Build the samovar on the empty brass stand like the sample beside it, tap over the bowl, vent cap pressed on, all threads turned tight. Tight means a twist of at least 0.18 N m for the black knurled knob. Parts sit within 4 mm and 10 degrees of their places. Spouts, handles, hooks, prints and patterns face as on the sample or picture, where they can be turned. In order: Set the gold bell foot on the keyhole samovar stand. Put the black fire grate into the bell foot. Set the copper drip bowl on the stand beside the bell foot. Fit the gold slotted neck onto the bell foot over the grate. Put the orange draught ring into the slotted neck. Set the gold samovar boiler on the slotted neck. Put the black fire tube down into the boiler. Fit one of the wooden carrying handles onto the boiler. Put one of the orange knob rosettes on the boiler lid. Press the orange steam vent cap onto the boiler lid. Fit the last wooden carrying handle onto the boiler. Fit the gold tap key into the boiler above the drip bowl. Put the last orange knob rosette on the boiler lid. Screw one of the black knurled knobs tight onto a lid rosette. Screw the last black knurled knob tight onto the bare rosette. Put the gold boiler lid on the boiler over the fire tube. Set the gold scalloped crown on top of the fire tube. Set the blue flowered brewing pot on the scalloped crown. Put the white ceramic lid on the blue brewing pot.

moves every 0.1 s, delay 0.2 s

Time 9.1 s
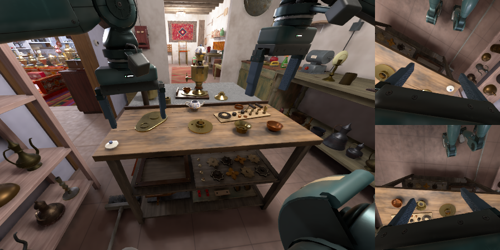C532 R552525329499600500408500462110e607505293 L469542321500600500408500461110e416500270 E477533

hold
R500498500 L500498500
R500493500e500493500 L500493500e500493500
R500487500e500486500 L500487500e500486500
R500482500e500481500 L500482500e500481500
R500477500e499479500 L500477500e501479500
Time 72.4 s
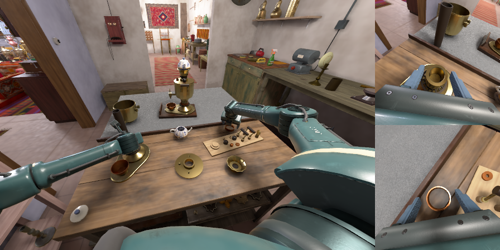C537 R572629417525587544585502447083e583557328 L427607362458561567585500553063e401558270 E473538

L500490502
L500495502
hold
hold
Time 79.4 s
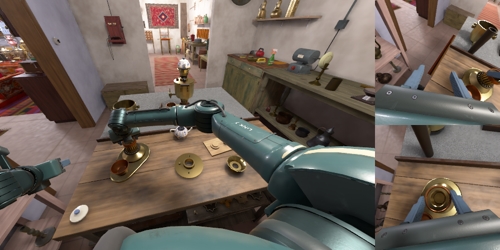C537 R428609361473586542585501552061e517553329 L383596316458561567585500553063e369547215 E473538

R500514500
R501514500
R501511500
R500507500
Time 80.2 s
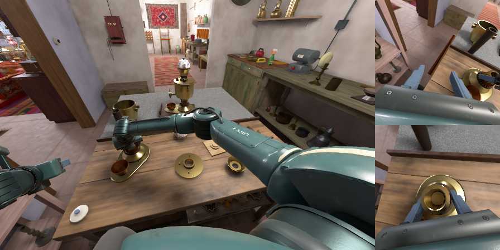C537 R428618361472586543585502552061e516558328 L383595316458561567585500553063e369547215 E473538

hold
hold
hold
R500497500 L502499499
R500492500 L506499499
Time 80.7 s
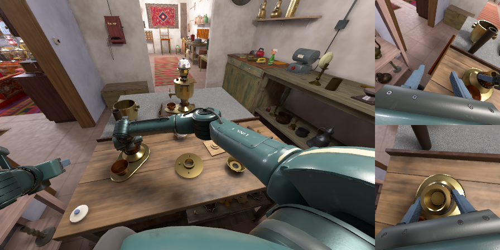C537 R428619361473586542585501552071e516558328 L383596316458562567585500553063e369547215 E473538

R500485500 L515499498
R501480500 L525499497
R500476500 L534499496
R500476500 L542498495
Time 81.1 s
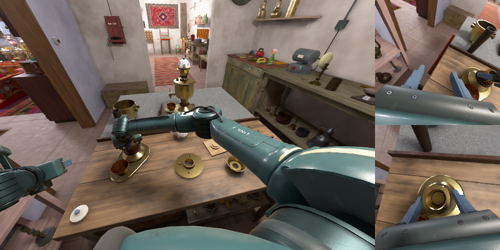C537 R428614361473586543585501552071e516555329 L388595315458561567585500553063e369547218 E473538

R504476498498503499500 L546498494
R513476495496508498500 L547498494e510504536
R521476490493512497500 L547497495
R529477487491514496500 L547497495
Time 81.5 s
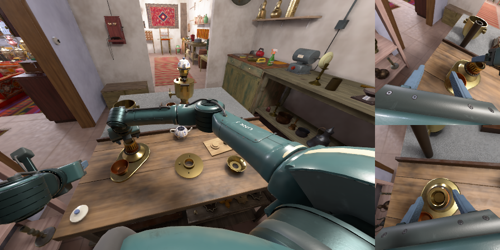C537 R430603360476588542587501549071e518549330 L406594313458561567585500553063e372550231 E473538

R533480484491515495500 L544499495
R536483483490515496500 L538498495
R537486482490515497500e523490508 L528498496
R537487482490515497500e523492507 L518499498
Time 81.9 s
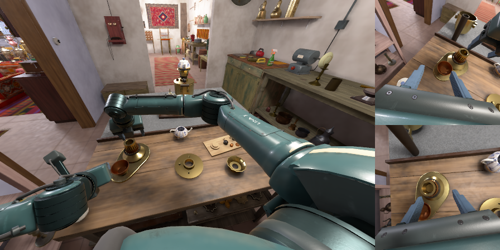C537 R445593353490594532596501527071e525545334 L428594310458561567585500553063e381554248 E473538

R537487481489516498500 L509500499
R536488481489516499500 L503500500
R536489481489515499500
R536488481489515499500
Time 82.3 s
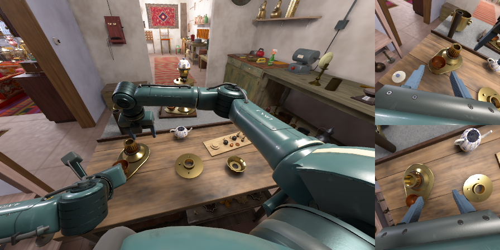C537 R459588346498598521600501507071e536543336 L433593309458561567585500553063e384556253 E473538

R534488482490514500500
R529489484491513500500e527495502
R522491488493510500500e522490500 Le500500500
R514493492495506501500e515491500
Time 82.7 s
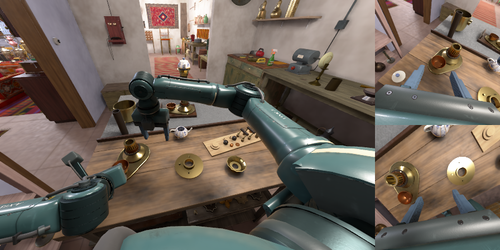C537 R474582338500600506599501485071e549542337 L433593309458561567585500553063e384556253 E473538

R507496496497503501500e509492499
Re503499500
R500500500
hold
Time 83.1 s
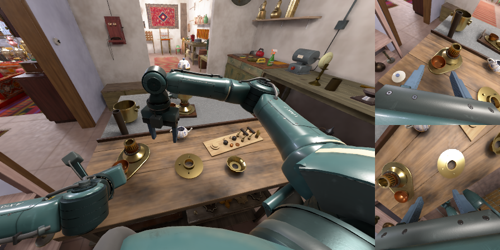C537 R480580335500600500597501477071e553540337 L433594309458561567585500553063e384556253 E473538

hold
hold
B497498503
B493496508
B488493512
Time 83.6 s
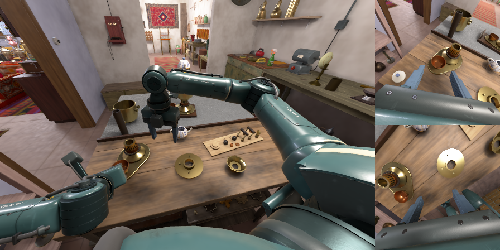C537 R480580334500600500597500477071e553540337 L433593309458561567585500553063e384556253 E473538

B485491516
B482489520
B479487524
B475484527
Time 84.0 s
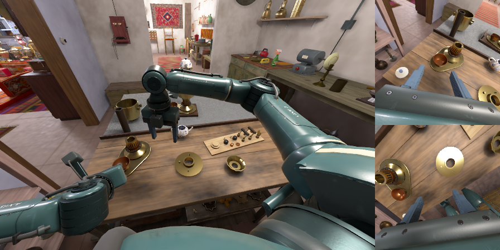C537 R480580335500600500597500477071e553540337 L433593309458561567585500553063e385556251 E473538

B472482531
B469480534
B465478538
B463476541
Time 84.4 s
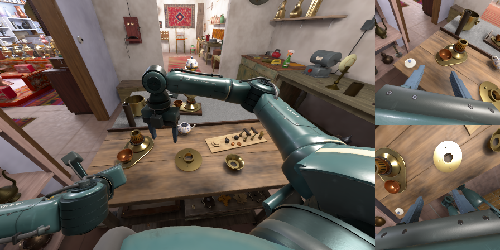C537 R480580335500600500597500477071e553540337 L433593309458561567585500553063e386556250 E473538

B460474545
R501500500 B458473547
B455471551
B452469553
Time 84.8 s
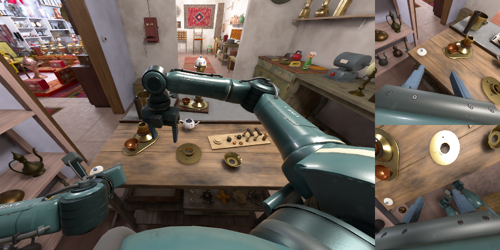C537 R480580335500600500597500477071e553540337 L433593309458561567585500553063e386556249 E473538

B450467555
B448465558
B447464561
B445464562
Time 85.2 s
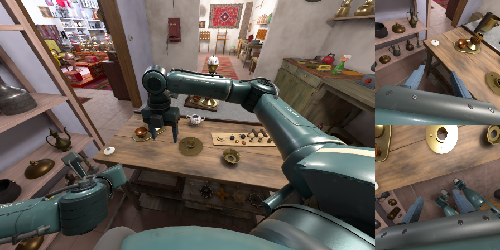C537 R480580335500600500597500477071e554540337 L433593309458561567585500553063e387556248 E473538

B443462564
B442461565
B441460566
B441460567
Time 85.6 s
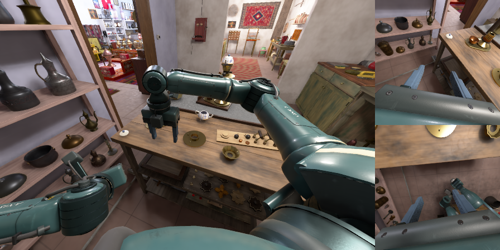C537 R480580335500600500597500477071e554540337 L433593309459561567585500553063e387556248 E473538

B440459569
B439458569
B439458568
B438458569
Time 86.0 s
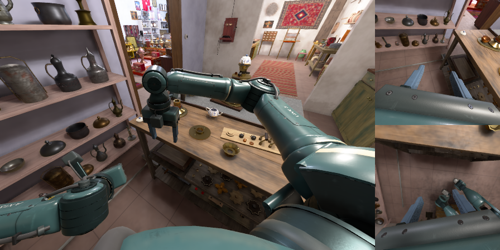C537 R480580335500600500597500477071e554540337 L433593309458561567585500553063e387556248 E473538

B439459569
B439459569
B440460568
B441460567
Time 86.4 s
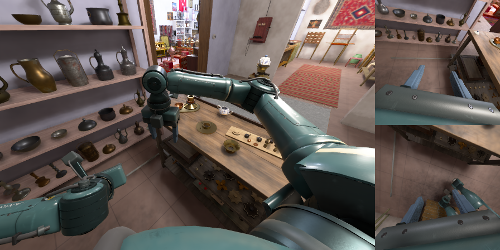C537 R480580335500600500597500477071e554540337 L433593309458561567585500553063e387556248 E473538

B442461565
B443461564
B444462564
B446463561
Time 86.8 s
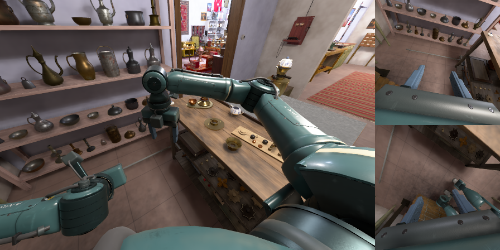C537 R480580335500600500597500477071e554540336 L433593309458561567585500553063e387556248 E473538

B447465559
B449466557
B451468555
B453470553
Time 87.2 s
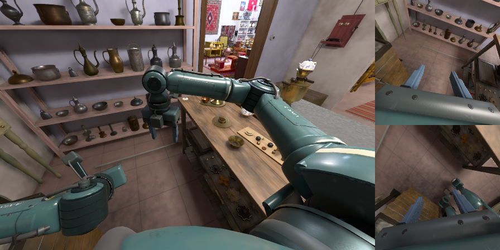C537 R480580335500600500597500477071e553540337 L433593309458561567585500553063e386556249 E473538

B455471550
B458472547
B461475543
B463477541
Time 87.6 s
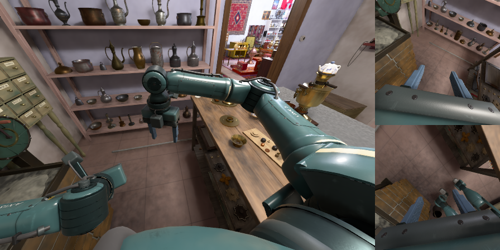C537 R480580335500600500597500477071e553540337 L433593310458561567585500553063e386556250 E473538

B466479537
B470480534
B473483530
B476485526
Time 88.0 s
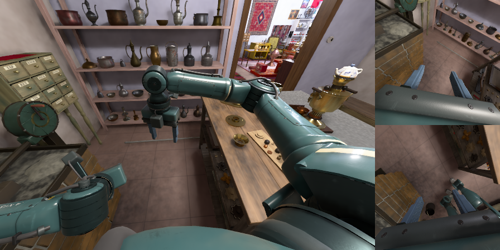C537 R480580335500600500597500477071e553540337 L433593310458561567585500553063e385556251 E473538

B480487522
B483490519
B486492515
B490494511
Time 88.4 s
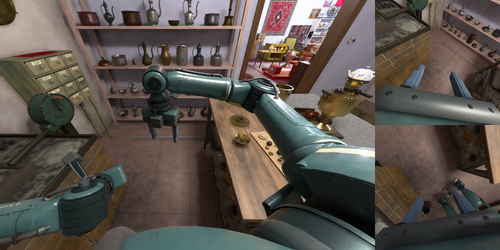C537 R480580335500600500597500477071e553540337 L433593309458561567585500553063e385556252 E473538

B494496507
hold
hold
hold
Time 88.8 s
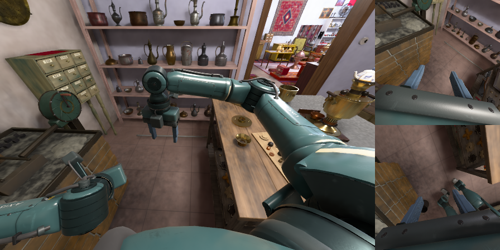C537 R480580335500600500597500477071e553540337 L433593309458561567585500553063e384556253 E473538

hold
hold
hold
B497499502
B493497504
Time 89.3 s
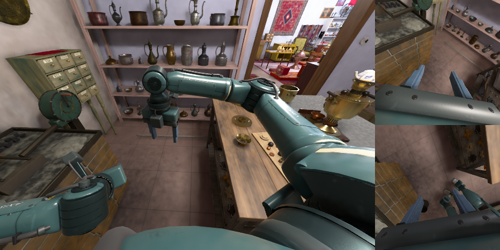C537 R480580335500600500597500477071e553540337 L433593309458561567585500553063e384556253 E473538

B489494506
B486492508
B482491510
B478489512
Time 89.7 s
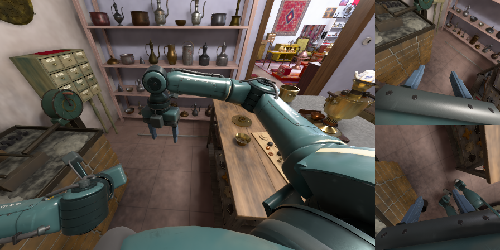C537 R480580335500600500597500477071e553540337 L433593309458561567585500553063e384556253 E473538

B475487514
B472486517
B469484519
B465482520
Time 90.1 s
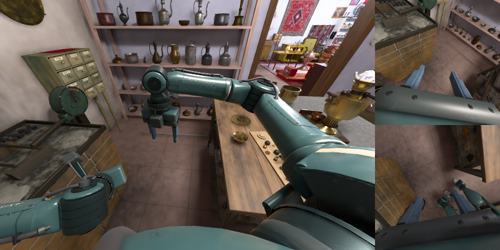C537 R480580334500600500597500477071e553540337 L433593309458561567585500553063e384556253 E473538

B462480521
B459479523
B457477525
B454476527
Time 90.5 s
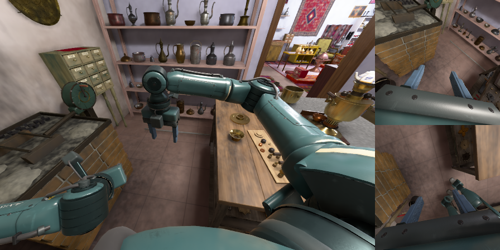C537 R480580335500600500597500477071e553540337 L433593309458561567585500553063e384556253 E473538

B451474528
B449473530
B447472531
B445471532
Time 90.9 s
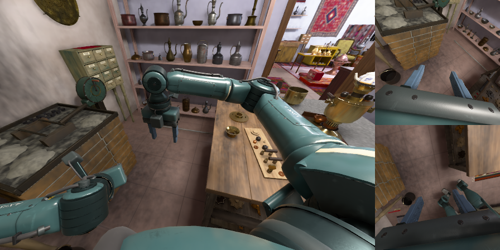C537 R480580335500600500597500477071e553540337 L433593309458561567585500553063e384556253 E473538

B443470533
B441469534
B440467535
B439467536
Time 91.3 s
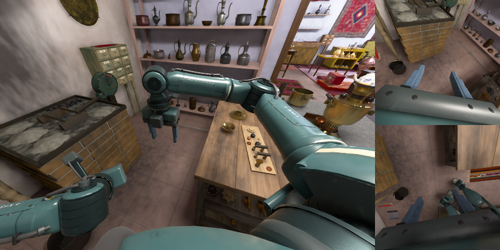C537 R480580335500600500597500477071e553540337 L433593309458561567585500553063e384556253 E473538

B437466536
B436466537
B435465538
B436465538
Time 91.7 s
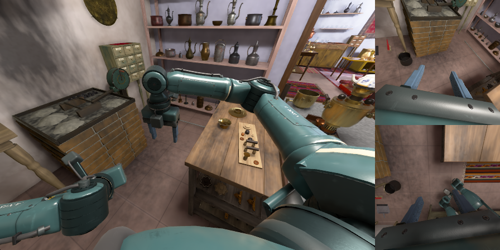C537 R480580335500600500597500477071e553540337 L433593309458561567585500553063e384556253 E473538

B435465537
B435465538
B435465538
B435465538
